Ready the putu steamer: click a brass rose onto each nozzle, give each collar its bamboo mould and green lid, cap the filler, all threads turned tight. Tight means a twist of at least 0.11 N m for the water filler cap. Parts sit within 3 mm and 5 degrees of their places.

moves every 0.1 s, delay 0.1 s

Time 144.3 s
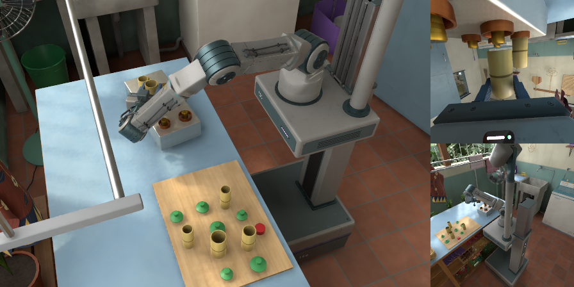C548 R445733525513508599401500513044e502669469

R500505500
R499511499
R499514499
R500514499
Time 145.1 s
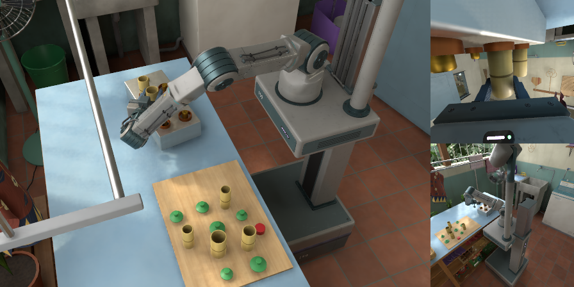C548 R444740524513508599401500513044e500674468

R500505500
R500504500
hold
hold
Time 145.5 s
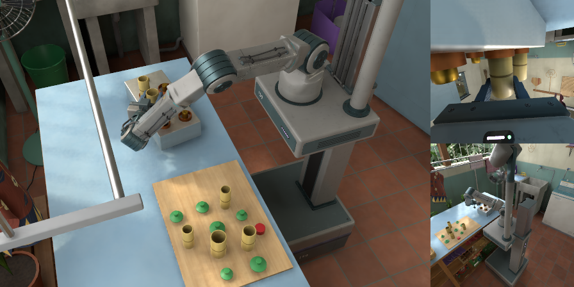C548 R444742524513508599401500513044e499676468

R500501500500500500513
hold
hold
hold
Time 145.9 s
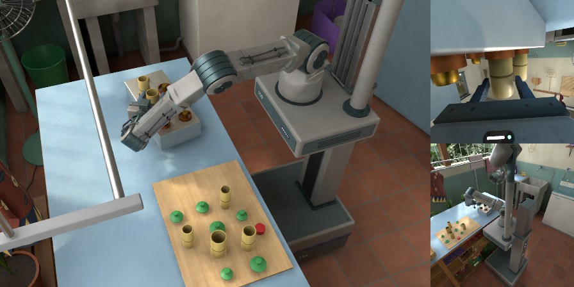C548 R444742524513508599401500513057e499676468

hold
hold
R500486500
R500472500499501500500
R503459496492505502500
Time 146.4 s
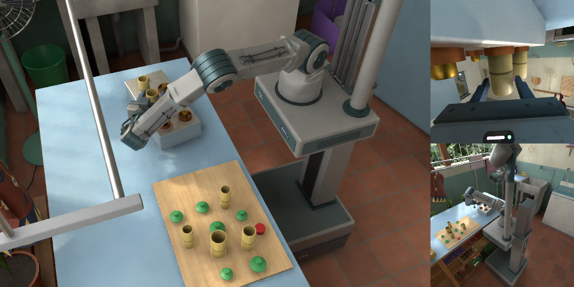C548 R444739524513508599401500513057e500675468

R507458488486510503505
R515471471482514504500e511463511
R523491454482514504500e511478502
R527505440482514506500e512486496
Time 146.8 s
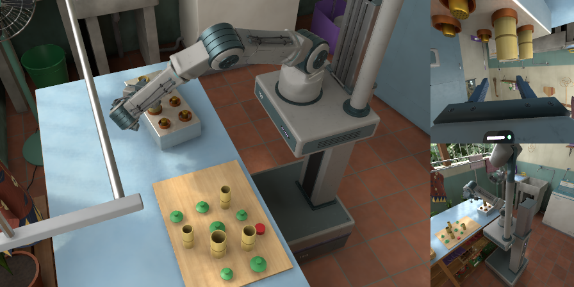C548 R449726516526529592404500527062e504659473

R529510436482514507500
R530512435483514508500
R530513434483514508500
R530513433483515509500
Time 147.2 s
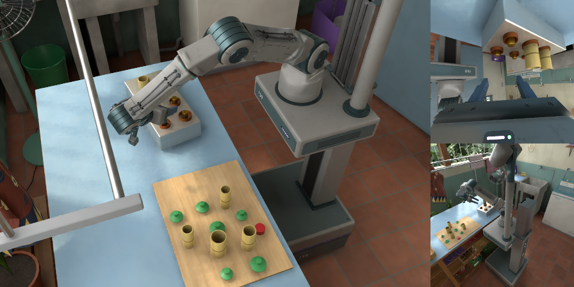C548 R461730491538553576410499545062e509653471

R529512434484515510500
R528512434485514511500
R528512433485514511500
R528512434485514512500
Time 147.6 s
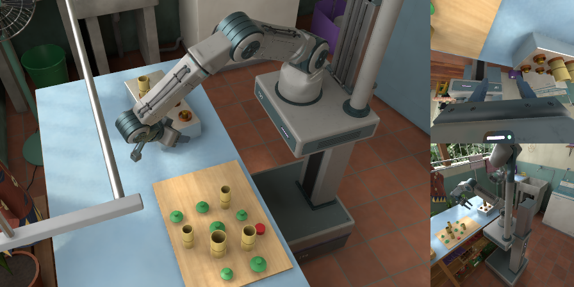C548 R473734464541573554421499561062e515649468

R527511434486515513500e524487490
R526511434487515514500e526489488
R526511434487514515500e527490488
R525510435488514515500e528491488
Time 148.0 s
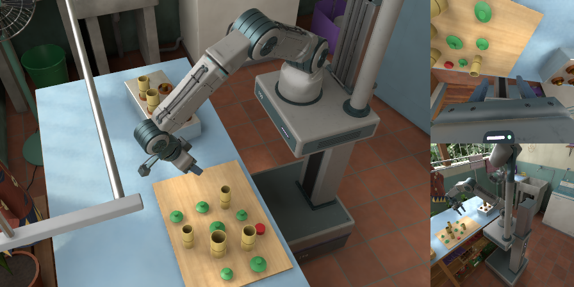C548 R484739436535589530435499576062e524644464

R525509436489514516500
R524510436490514516500
R524510436490514517500
R522510439491514517500
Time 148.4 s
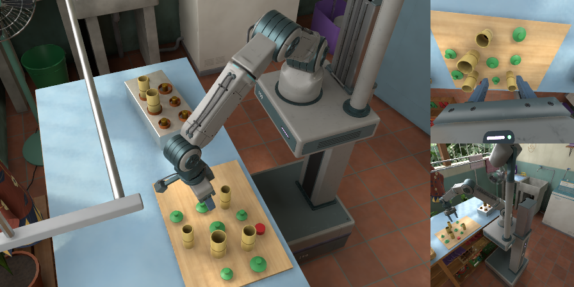C548 R494743410518598511451499587062e536642459

R520511445492512516500
R514516462495508511500
R507519480
R502514494
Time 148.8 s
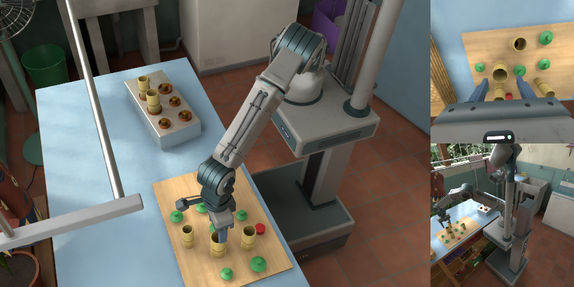C548 R502748390500600500464500593062e548645451

R500506499
hold
hold
R500511501
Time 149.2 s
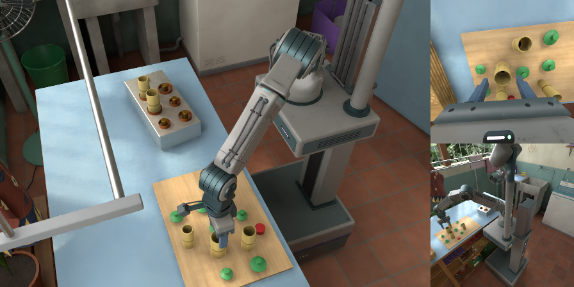C548 R502751390500600500464500593062e548647449

R500522502
R500525501
R500519501
R500510500
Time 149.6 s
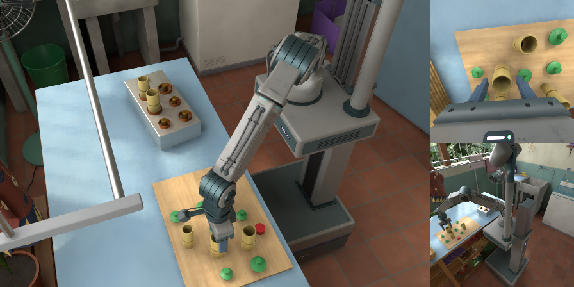C548 R502759390500600500464500593062e547650448

R500503501
hold
R500499501500500500460
R500500500500500500460
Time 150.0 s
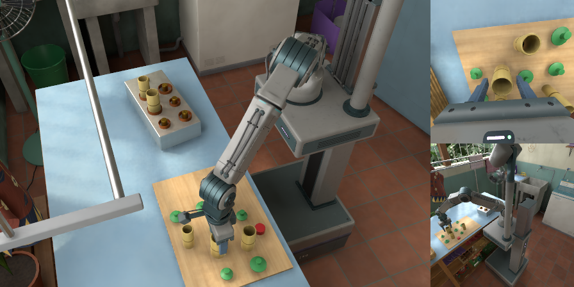C548 R502760390500600500464500593062e546652447

R500500500500500500460
R500500500500500500490
R500500500500500500490
R500500500500500500490
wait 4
R499488504
R497474510
